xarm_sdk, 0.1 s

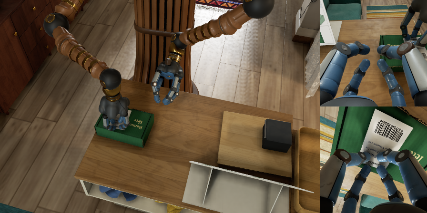R 751 -57 939, 3 -1 -100, 42 91 1, 27, tips 0 -23 179, 23 0 179, 0 24 179, -23 1 179. L 642 127 1022, 87 -12 -48, 24 -75 62, 30, tips 0 24 179, 25 0 179, 0 -25 179, -25 0 179. Base. Camera 1537 283 2119, -61 -11 -78, -19 98 1
right.set_servo_cartesian([750.9, -57.3, 938.6, 179.6, 1.6, 154.9])
right.set_gripper_position(117)
right.move_thumb(0.0, -23.0, 179.1)
right.move_index(22.9, 0.1, 179.0)
right.move_middle(-0.2, 23.5, 178.9)
right.move_ring(-23.4, 0.7, 179.3)
left.set_servo_cartesian([642.4, 126.5, 1021.8, 127.5, -38.4, 56.8])
left.set_gripper_position(129)
left.move_thumb(0.0, 24.4, 178.8)
left.move_index(25.2, 0.2, 179.0)
left.move_middle(0.4, -24.8, 178.5)
left.move_ring(-25.1, 0.0, 178.8)
base.move(0.0, 0.0, 0.0)

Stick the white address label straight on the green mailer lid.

right.set_servo_cartesian([750.8, -56.7, 940.0, 179.5, 1.4, 154.9])
right.set_gripper_position(151)
right.move_thumb(0.0, -28.0, 181.9)
right.move_index(28.4, 2.4, 181.4)
right.move_middle(0.6, 26.8, 180.3)
right.move_ring(-22.6, 1.3, 179.3)
left.set_servo_cartesian([643.0, 126.8, 1021.3, 127.6, -38.5, 56.8])
left.set_gripper_position(132)
left.move_thumb(0.0, 24.0, 178.6)
left.move_index(25.3, 0.0, 178.8)
left.move_middle(0.3, -24.9, 178.5)
left.move_ring(-24.8, 0.0, 178.6)
